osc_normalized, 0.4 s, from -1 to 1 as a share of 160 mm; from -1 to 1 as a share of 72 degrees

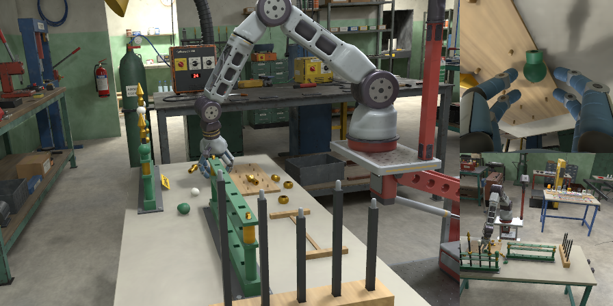R 804 -146 45, -11 -23 -97, 90 -44 0, 51, tips 18 -34 147, 18 33 146, -18 34 147, -18 -33 146. Base. Camera 1012 1269 505, -17 -95 -26, -98 19 -5

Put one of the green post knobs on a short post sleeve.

[0.001, 0.001, -0.045, 0.000, 0.000, 0.000, 0.21, 0.000, 0.015, 0.001, 0.000, 0.000, 0.000, 0.000, -0.010, -0.001, 0.000, 0.006, -0.002, 0.000, 0.000, 0.000]
